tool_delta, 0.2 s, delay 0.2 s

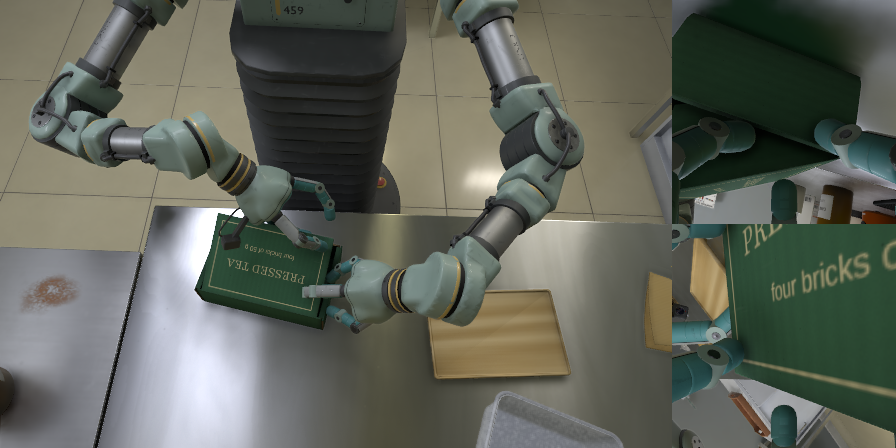R -16 677 328, 71 66 -23, -13 44 89, 51, tips 0 -37 147, 28 19 147, -27 15 146. L -1 709 230, -64 74 21, 38 54 -75, 44, tips 0 31 146, 25 -15 146, -26 -15 146. Base. Camera 789, 2 89 45, 100 -2 0

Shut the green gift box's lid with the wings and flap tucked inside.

R504507505489508522485t500507498i493493497m505497499 L502503505499500501509t500501500i517505502m498499500 B500500500
